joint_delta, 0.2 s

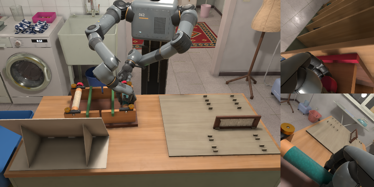R joints 70 33 -61 61 110 -76 -73, 630 -44 96, 0 0 -100, -30 95 0, 26, tips 16 25 123, 25 67 125, 6 68 125, -14 43 56. L joints 82 15 -116 111 4 -91 1, 462 -94 91, 97 26 1, -19 68 71, 30, tips 17 -24 124, 26 -69 125, 6 -71 125, -14 -43 56. Torso joints 707. Base. Camera 1520 219 839, -79 -16 -60, -21 98 1

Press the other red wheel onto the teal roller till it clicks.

R505514483516517509502485t505537484i498478492m500480491r500500500 L502504501499500505499485t500486496i500506499m500507498r500500500 T499 B500500500
